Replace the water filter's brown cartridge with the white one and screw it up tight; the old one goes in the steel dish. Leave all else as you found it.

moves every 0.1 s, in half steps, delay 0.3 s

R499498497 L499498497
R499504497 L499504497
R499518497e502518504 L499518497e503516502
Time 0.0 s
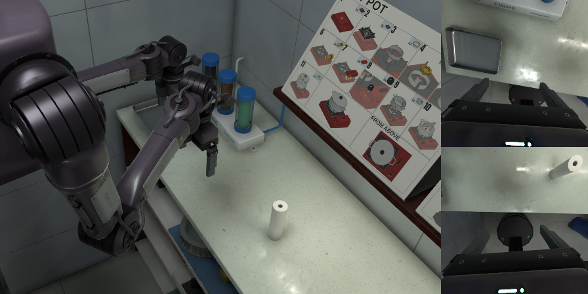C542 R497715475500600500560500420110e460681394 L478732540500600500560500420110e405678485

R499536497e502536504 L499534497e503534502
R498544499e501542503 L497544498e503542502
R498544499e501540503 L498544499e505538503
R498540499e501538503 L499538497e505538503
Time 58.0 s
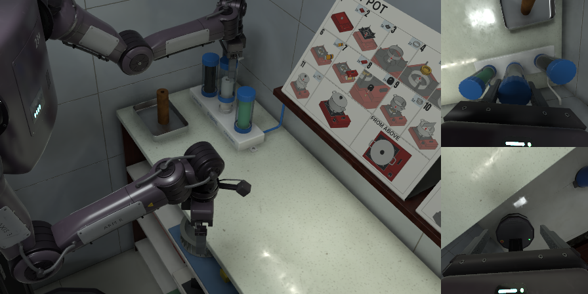C542 R502728431500600500501500400110e424694389 L519724583500600499476501597057e453672526

L497512498
hold
hold
hold
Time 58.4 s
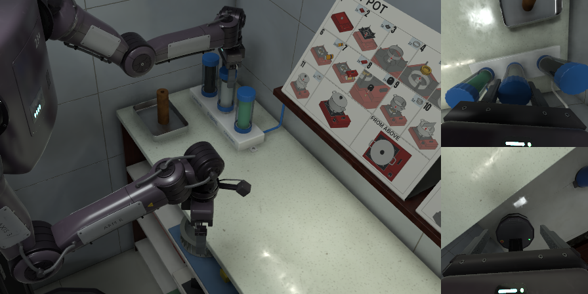C542 R502728430500600500501500400110e424694389 L519730583500600499475501597057e454671525

hold
L498504496500546500500
L498504496501594498500
L498504496501608498500
L498504496503608499500
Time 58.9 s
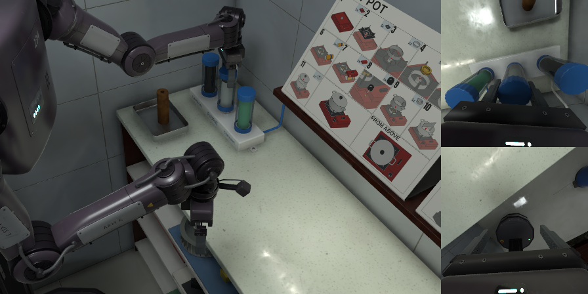C542 R502728430500600500501500400110e424694389 L519730583500600499489501599057e453672525

L497504498503610499500
L497504498503610499500
L497504498501610498500
L499504497501612498500
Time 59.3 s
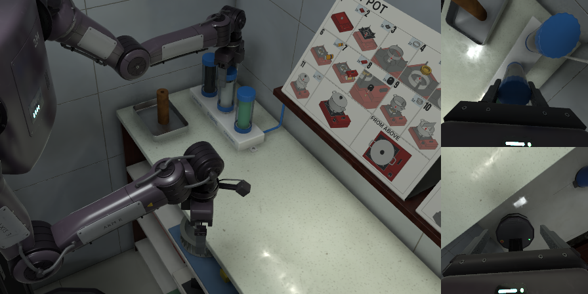C542 R502728431500600500501500400110e424694389 L519730583500600499558501582057e451674525

L499504497502610497500
L499504497501610496500
L499504497501610496500e498490518
L499504497501610496500
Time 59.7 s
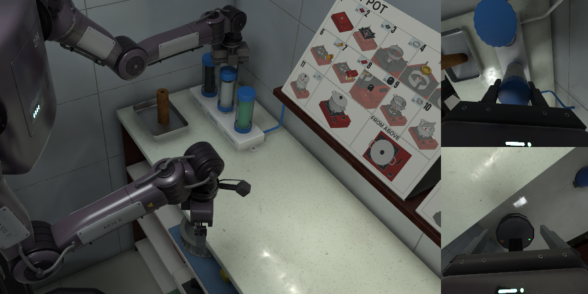C542 R502728431500600500501500400110e424694389 L519730583499600499600501501057e449675527

L499504497498610496500
L499504497498610496500
L499504497498610496500
L501504496497610498500
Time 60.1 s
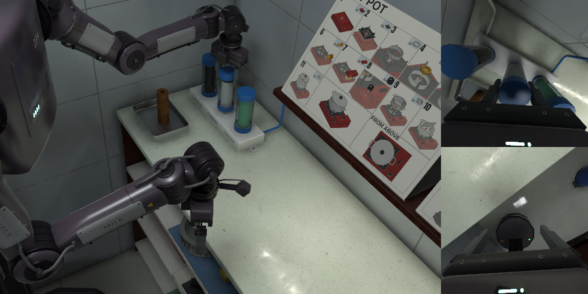C542 R502728430500600500501500400110e424694389 L519730583499600500575501434057e448673529

L501504496497610498500
L501504496496610499500
L501504496497610501500
L499504494497610501500
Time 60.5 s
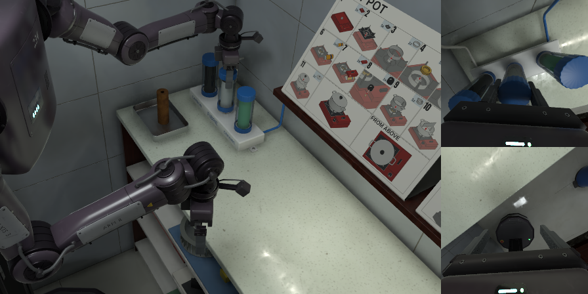C542 R502728430500600500501500400110e424694389 L519730583500600501490501400057e449668536

L499504494497610501500
L499504494499606502511
L498504496499584502500
L498504496499556502500
